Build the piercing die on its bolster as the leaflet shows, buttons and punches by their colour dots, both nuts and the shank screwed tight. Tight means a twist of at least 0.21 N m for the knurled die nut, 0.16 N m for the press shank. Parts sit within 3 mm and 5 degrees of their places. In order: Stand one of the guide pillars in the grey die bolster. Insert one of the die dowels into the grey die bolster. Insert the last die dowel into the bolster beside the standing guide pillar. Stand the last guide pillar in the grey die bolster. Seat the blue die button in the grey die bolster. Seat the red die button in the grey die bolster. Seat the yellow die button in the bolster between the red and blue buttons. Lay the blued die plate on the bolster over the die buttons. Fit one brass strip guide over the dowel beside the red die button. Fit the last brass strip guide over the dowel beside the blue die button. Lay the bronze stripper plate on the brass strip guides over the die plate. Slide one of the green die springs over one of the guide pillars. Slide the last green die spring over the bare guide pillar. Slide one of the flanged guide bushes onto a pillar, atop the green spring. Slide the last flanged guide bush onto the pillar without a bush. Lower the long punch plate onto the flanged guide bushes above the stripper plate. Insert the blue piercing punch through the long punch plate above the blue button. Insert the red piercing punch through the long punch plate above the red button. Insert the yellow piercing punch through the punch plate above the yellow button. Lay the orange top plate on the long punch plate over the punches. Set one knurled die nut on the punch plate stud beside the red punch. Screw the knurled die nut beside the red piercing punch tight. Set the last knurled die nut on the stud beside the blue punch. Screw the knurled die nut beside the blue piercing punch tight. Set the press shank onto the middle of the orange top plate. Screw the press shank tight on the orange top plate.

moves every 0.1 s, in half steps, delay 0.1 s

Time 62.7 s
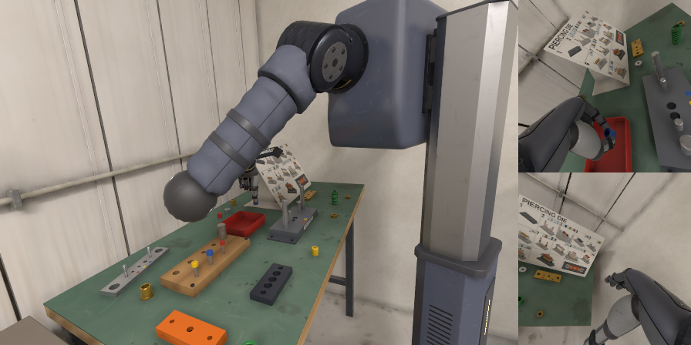C512 R607498531500600500438500579096t515488623i521606624m504606625r487607622l472604602e680435458 L491567456500600501501501400005t516468624i516442626m506455563r490457555l478458551e463531355

L605490518500470500500
L607494518500470500500e581556572
L602508519500470500500e587550565
L592528517500470502500e590542547
L565548512498476502500e571530521
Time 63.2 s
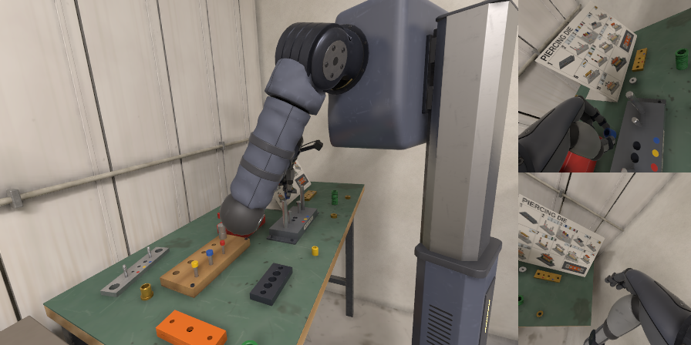C512 R607498531500600500438500579096t515488623i521606624m504606625r487607622l472604602e680435458 L519567462501600501529501404005t516468624i516442626m506455563r490457555l478458551e484548372

L530562504500488500500e536516493
L506562499500496500500e510506480
L498548498
L498530500
hold
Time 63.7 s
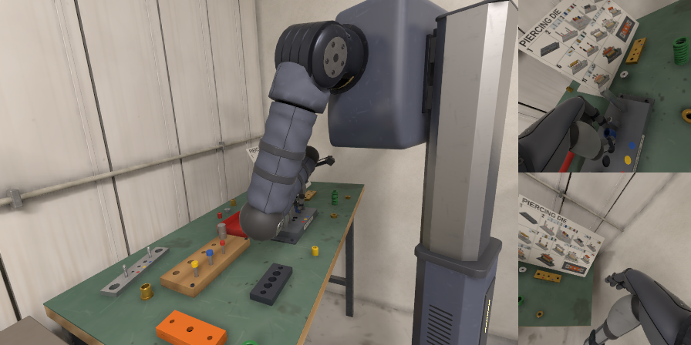C512 R607498531500600500438500579096t515488623i521606624m504606625r487607622l472604602e680435458 L525580463500600500538500407005t516468624i516442626m506455563r490457555l478458551e494552372

hold
hold
hold
L498502500
L498506500
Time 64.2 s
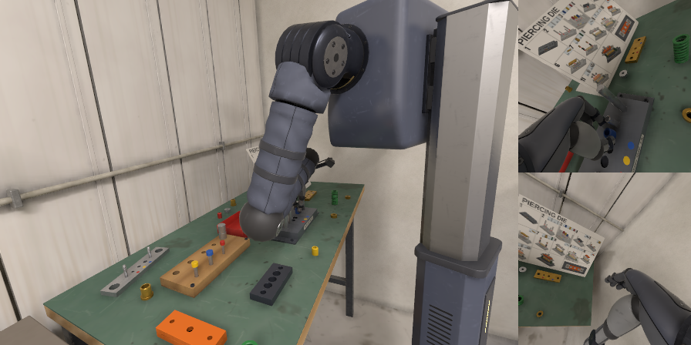C512 R607498531500600500438500579096t515488623i521606624m504606625r487607622l472604602e680435458 L525582463500600500537500407005t516468624i516442626m506455563r490457555l478458551e494552372

L498508500
L498508500
L500508498
L500508498
L500508500
